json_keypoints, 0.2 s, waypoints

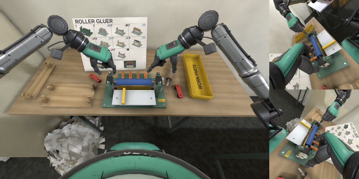R 451 -121 957, -2 0 -100, 1 100 0, 72, tips 15 -12 123, 15 106 124, 6 44 74, -10 40 66, -22 39 60. L 446 130 950, 0 -2 -100, -1 100 -2, 32, tips 14 -14 124, 15 -79 125, 6 -44 74, -10 -40 66, -21 -39 60. Base. Head 0 50. Camera 122 0 1299, 55 0 -83, 0 -100 0
{"right": {"points": [453.9, -121.1, 1076.9, 450.9, -167.1, 956.9, 451.7, -75.4, 956.8], "thumb": [15.2, -11.9, 123.0], "index": [14.9, 105.7, 123.7], "middle": [6.0, 43.8, 74.1], "ring": [-9.7, 40.1, 65.8], "little": [-21.5, 39.3, 59.6]}, "left": {"points": [446.0, 132.7, 1070.3, 446.0, 156.1, 949.7, 446.6, 103.6, 950.9], "thumb": [14.5, -13.9, 124.2], "index": [14.9, -78.9, 125.5], "middle": [6.3, -43.8, 73.8], "ring": [-10.0, -40.0, 66.1], "little": [-21.5, -38.8, 59.8]}, "base": [0.0, 0.0, 0.000], "head": [0.002, 0.878]}

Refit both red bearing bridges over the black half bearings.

{"right": {"points": [453.1, -134.0, 1080.5, 450.2, -173.1, 960.6, 450.9, -95.1, 960.5], "thumb": [15.2, 1.1, 125.0], "index": [14.9, 97.7, 125.7], "middle": [6.0, 43.9, 73.4], "ring": [-9.8, 40.2, 65.9], "little": [-21.4, 38.6, 58.9]}, "left": {"points": [448.1, 134.7, 1088.9, 446.4, 155.8, 968.4, 450.7, 108.0, 969.5], "thumb": [14.5, -16.9, 124.2], "index": [14.9, -75.9, 125.5], "middle": [6.3, -43.8, 73.9], "ring": [-10.0, -40.1, 65.7], "little": [-21.3, -38.7, 59.8]}, "base": [0.6, -0.2, 0.000]}
